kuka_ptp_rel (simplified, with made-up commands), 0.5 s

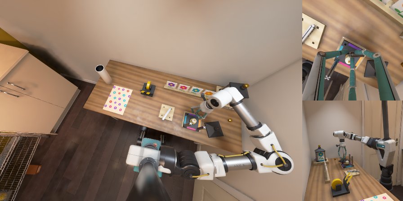R joints 135 76 -113 119 -76 98 -41, 405 -311 962, 0 0 -100, -12 -99 0, 23, tips 0 -24 199, 14 6 201, -13 6 201. Torso joints 249. Base. Camera 146 1 1746, 35 7 -93, 19 -98 -1

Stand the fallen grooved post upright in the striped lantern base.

PTP_REL {A1 1.71, A2 4.16, A3 2.17, A4 -2.59, A5 -0.79, A6 5.53, A7 -5.68}
GRIP(19.7)
